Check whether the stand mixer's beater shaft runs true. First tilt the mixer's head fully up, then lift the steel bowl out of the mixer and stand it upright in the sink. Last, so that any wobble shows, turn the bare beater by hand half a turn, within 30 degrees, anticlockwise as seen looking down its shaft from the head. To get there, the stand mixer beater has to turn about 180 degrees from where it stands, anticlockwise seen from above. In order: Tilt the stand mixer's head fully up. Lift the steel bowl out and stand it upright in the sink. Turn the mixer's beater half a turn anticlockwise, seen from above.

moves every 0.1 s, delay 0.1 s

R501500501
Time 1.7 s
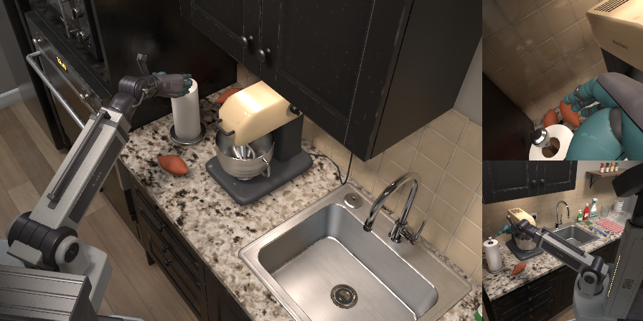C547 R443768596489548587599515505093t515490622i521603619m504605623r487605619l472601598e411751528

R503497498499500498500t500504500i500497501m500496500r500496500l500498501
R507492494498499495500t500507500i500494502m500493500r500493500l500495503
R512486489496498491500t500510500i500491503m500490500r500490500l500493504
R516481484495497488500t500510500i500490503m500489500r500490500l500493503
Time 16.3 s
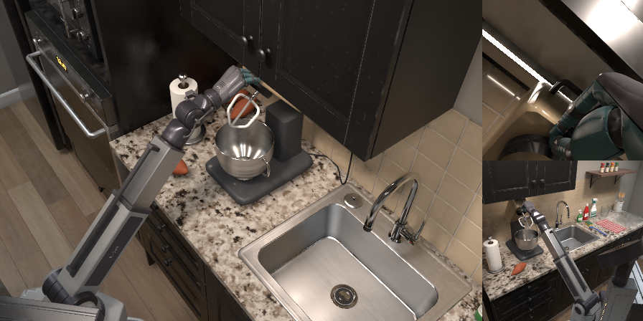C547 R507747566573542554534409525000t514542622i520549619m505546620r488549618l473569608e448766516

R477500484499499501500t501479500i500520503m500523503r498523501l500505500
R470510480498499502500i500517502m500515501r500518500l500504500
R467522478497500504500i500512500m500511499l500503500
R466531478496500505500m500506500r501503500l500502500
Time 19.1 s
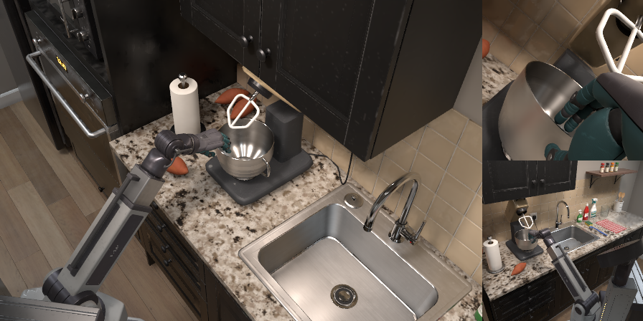C547 R481809549529593522575464556027t515527621i521570623m504569623r487569620l472571608e434787506

R500511501t500500501i500499500m500498500
R500506501t500499500m500499500
Rt499492503i500502501m500499501
Rt499496501
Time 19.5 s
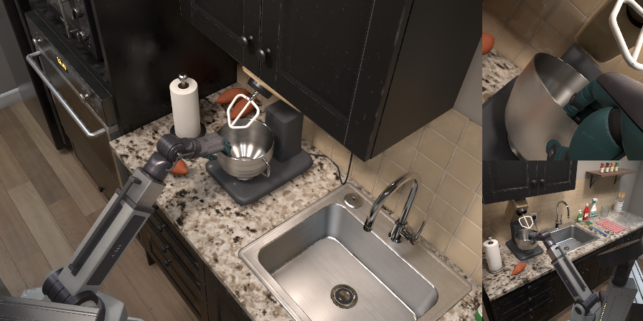C547 R481812549529593522574464556021t516531621i521568623m504568623r488568619l472570608e434790505

Rt500501501m500497500r500496500
Rt500505500i500495500m500494500r500495500
Ri500492499r500495500
Rt500505500i500498500m500495500r500495500
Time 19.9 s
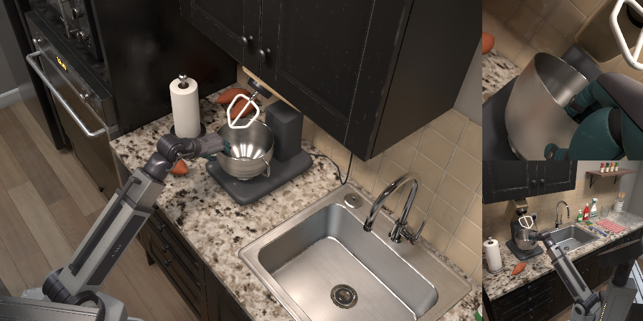C547 R481812549529593521574464556017t515532622i521566623m504563623r488564620l472570608e434790505

Rt500504500m500495500r500495500
Rt500504500m500495500r500495500
Rt500504500m500495500r500495500
Rt500504500m500494500r500499500
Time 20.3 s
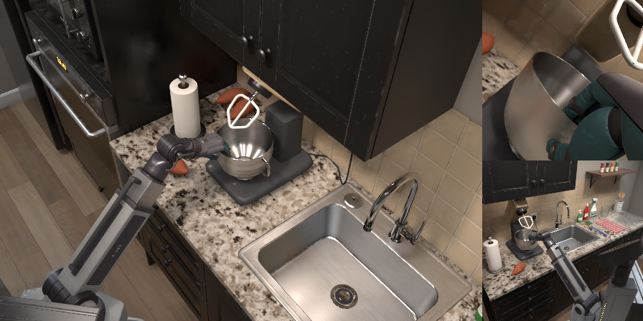C547 R481812549529593522575464556010t515537622i521565623m504558623r487559620l472569608e434790505

Rt500504500m500495500
Rt500504500m500499500
Ri500498500m500498499r500499500l500499500
Rt501513494i500490498m500493497r500497499l500498500
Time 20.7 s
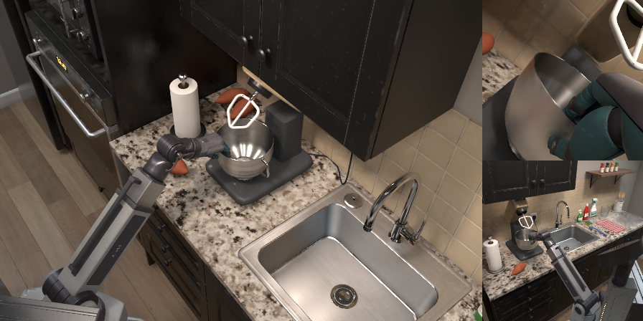C547 R481812549529593522575464556004t515541623i521565623m504555624r487558620l472569608e434790505

Rt503525485i499482495m501489494r501495498l500497500
Rt505534478i499478493m501486493r501493497l500497500
R500498501t505533478i499482494
R500495501i500486495r500496498
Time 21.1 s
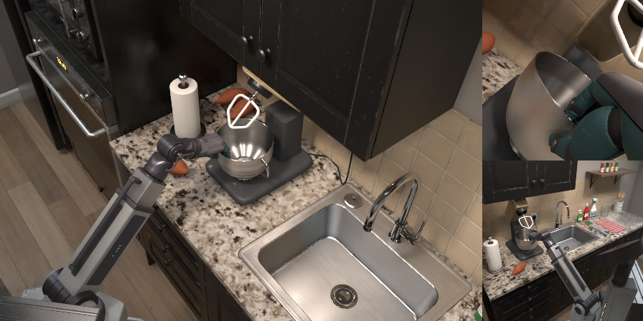C547 R481813549528594521575465556000t516543621i520558622m504552623r488556619l472566608e434790505

R500491501
R500487501i500485495r500497499l500499500
R500486501
R500485500
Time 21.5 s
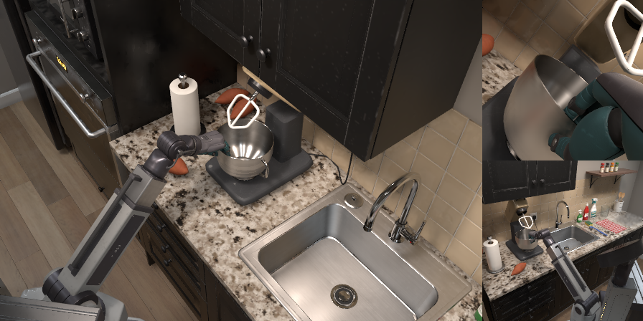C547 R482809549527594521575466556000t516542621i521560622m503552623r487556619l472566608e434787506

R499488500
R499494501501500497500
hold
R500499501
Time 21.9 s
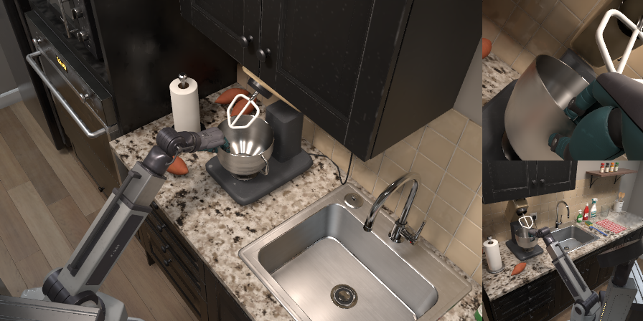C547 R481806549528594521575465556000t516542621i521560622m503552623r487555619l472565608e434784506

hold
Rt503533479l500499500
hold
R499498500
hold
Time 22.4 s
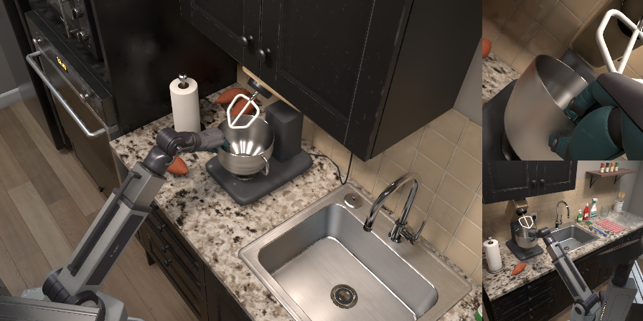C547 R482806549528594521575465556000t516542621i520560622m503552623r487555619l472565608e434784506

hold
hold
R507498491501502498500
R515498480501504498500
R523498470501506497500
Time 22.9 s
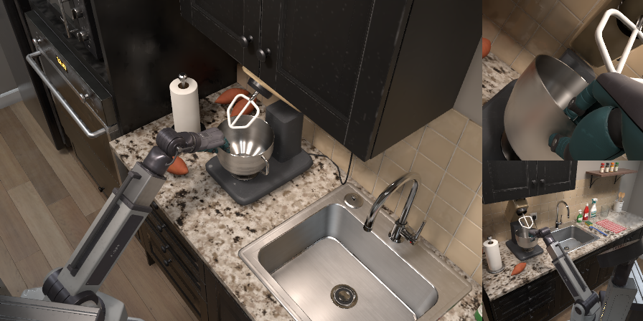C547 R482806547528594521575465556000t516542621i520560622m503552623r487556619l472565608e435784505

R528498464501507497500
R530499460501508498500t503532480l500499500
R532499458501508498500
R532499458500508497500
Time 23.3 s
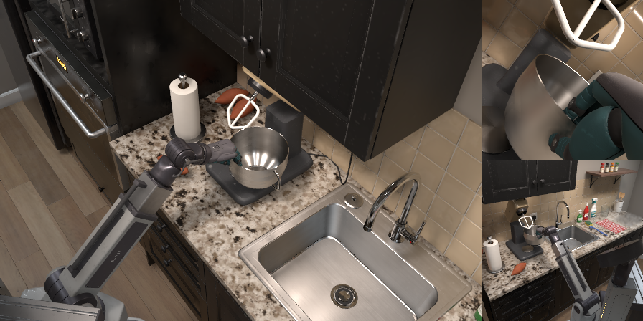C547 R493806533531593519580464548000t516542621i520560622m503552623r487555619l472565608e441784495

R533500459500508497500
R533502460500509498500
R534503460500509498500
R535504461500509497500
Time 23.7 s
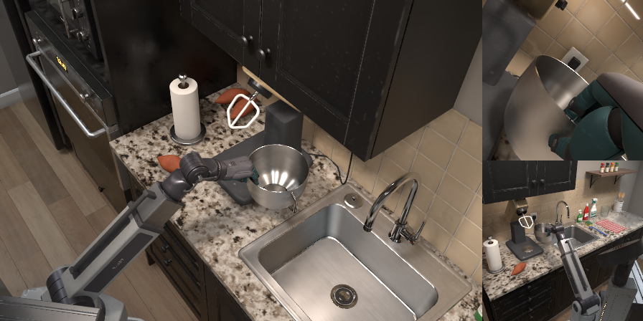C547 R509807513533593515585464537000t516542621i520560622m503551623r487555619l473565608e453785482

R535505462500509497500
R535506463500509497500
R535506463500509497500t502533480
R536508463500509497500
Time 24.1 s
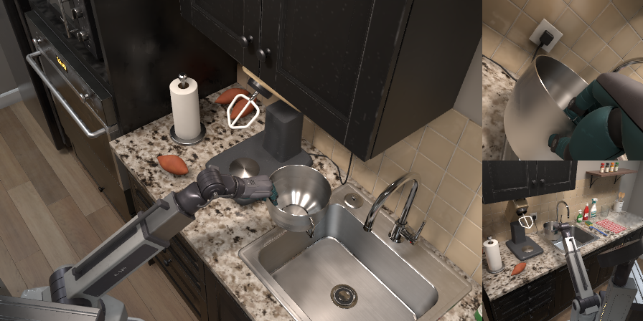C547 R524810496535593511589463527000t516542621i520560622m503551623r487555619l473565608e464788472

R535511464500509497500
R531519468500508497500
R526529473500506497500
R519541481
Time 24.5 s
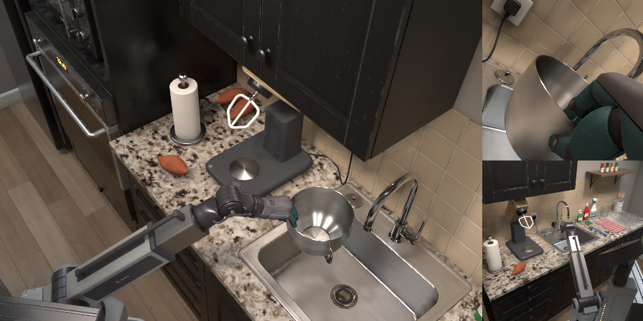C547 R537816482537593508591462517000t516542621i520560622m503551623r487555619l473564608e472792466

R512548488
R506550493
R503550497
R501547499t501532480l499499500
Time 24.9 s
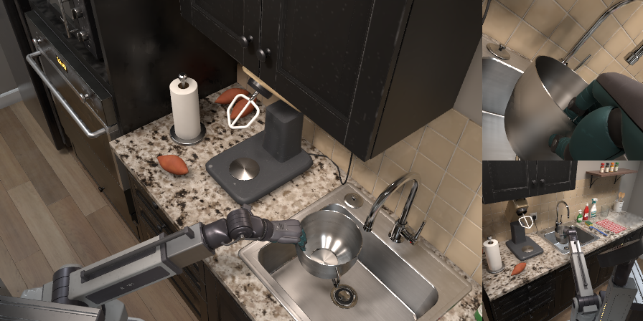C547 R543838475537592507591462515000t516542621i520560622m503551623r487555619l473564608e476813461

R500541500
R499534500
R499528501
R498521501
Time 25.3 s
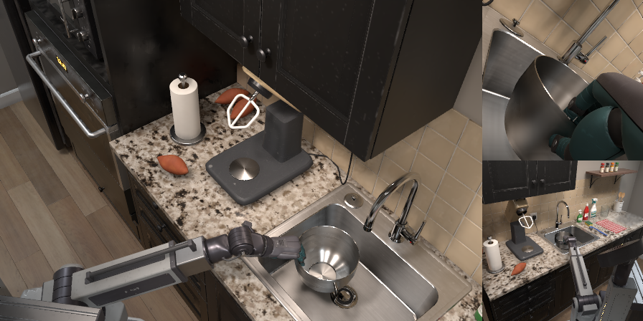C547 R544854475538592507591462515000t515542621i520560622m503551623r487555619l472564608e476824460

R498514501
R499506501
hold
hold
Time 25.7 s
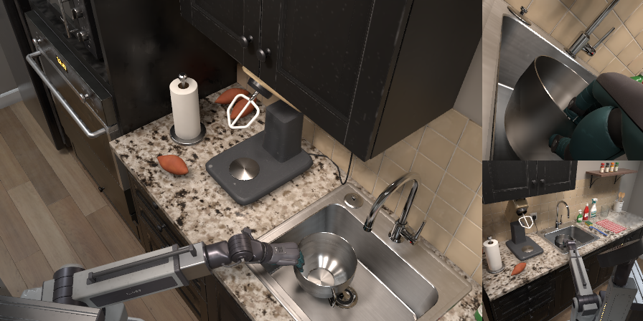C547 R544861475538592507591462515000t515542621i520560622m503551623r487555619l472564608e476830460

hold
R499497501499500498500
R499498501
R499500501
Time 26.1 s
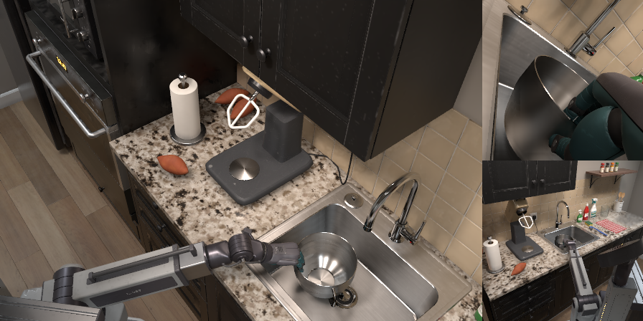C547 R544861475538592506591462515000t515542621i520560622m503551623r487555619l472564608e476830461

R499502501
R499503501
R499504501
R498504501
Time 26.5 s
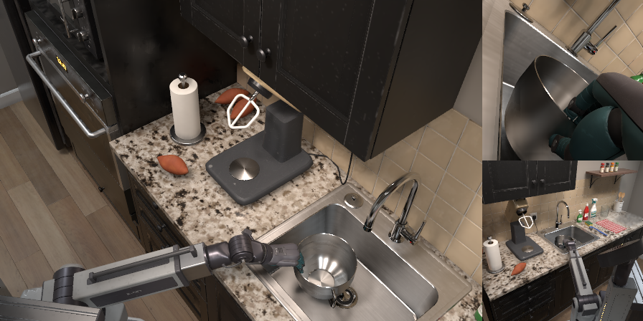C547 R544863475538592506591462515000t515542621i520560622m503551623r487555619l472564608e476832461

R498503501
R499503501
R500503501r500498500l501498500
R499498501
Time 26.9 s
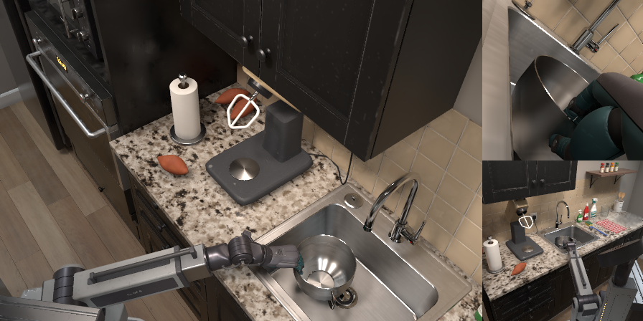C547 R543865475538592506591462515000t515542621i520559622m503551623r487555619l472564608e475834461

hold
Rt501532480i500485495r501497499l500498500
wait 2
Rt500532481r500497499l500496500
hold
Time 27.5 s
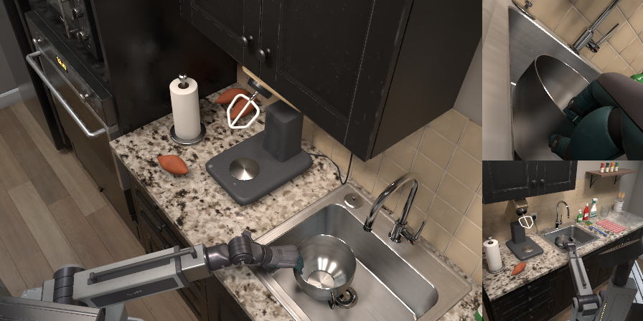C547 R543865475538592506591462515000t515542621i521559622m503551623r488555619l472563608e475834461

hold
R499499500t501530483i499487496l501495499
R500501500499500500500t499516493i499494498m501495497r500499500l500498500
R500501501t499500500i500499500m500501500r500501500l500501500
